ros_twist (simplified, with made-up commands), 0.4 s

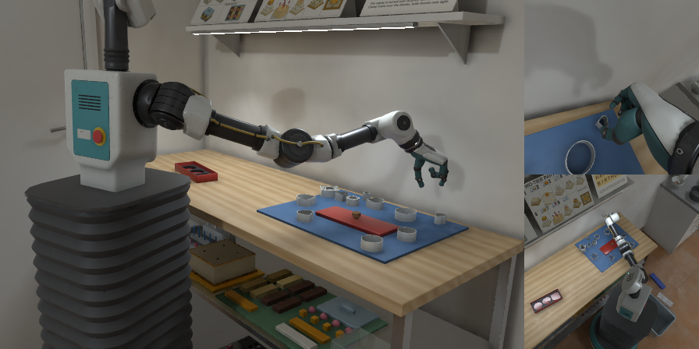R 549 -724 127, 19 -4 -98, 43 -89 12, 26, tips 15 18 124, 15 75 125, 6 44 74, -10 40 66, -21 39 59. Base. Camera -915 -1019 500, 83 50 -25, 52 -85 1

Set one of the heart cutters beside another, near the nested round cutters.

twist: {linear: {x: -0.005, y: -0.068, z: 0.019}, angular: {x: 0.00, y: -0.03, z: -0.29}}
gripper: {position: 0.027}
thumb: {thumb_x: 0.000, thumb_y: 0.000, thumb_z: 0.000}
index: {index_x: 0.000, index_y: 0.000, index_z: 0.000}
middle: {middle_x: 0.000, middle_y: 0.000, middle_z: 0.000}
ring: {ring_x: 0.000, ring_y: 0.000, ring_z: 0.000}
little: {little_x: 0.000, little_y: 0.000, little_z: 0.000}
cmd_vel: {linear: {x: 0.000, y: 0.000}, angular: {z: 0.000}}
